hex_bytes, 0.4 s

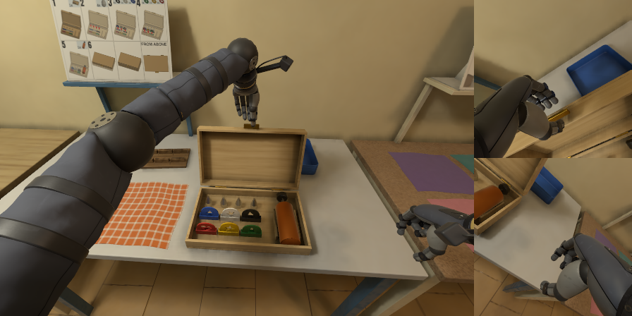R 380 422 237, 0 100 -1, 3 1 100, 27, tips 15 18 124, 15 76 125, 6 44 75, -10 40 66, -22 39 59. L 51 304 585, 10 99 -9, -6 -8 -99, 30, tips 15 -24 125, 21 -70 125, 4 -69 125, -12 -70 121, -27 -72 109. Base. Head 1 38. Camera 574, 0 62 79, 100 0 0

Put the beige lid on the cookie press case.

800800800800800800B8F80080080080080080080080080080080080080080080080280687C800800800B01800800800800800800800800800800800800800800800800800800800800
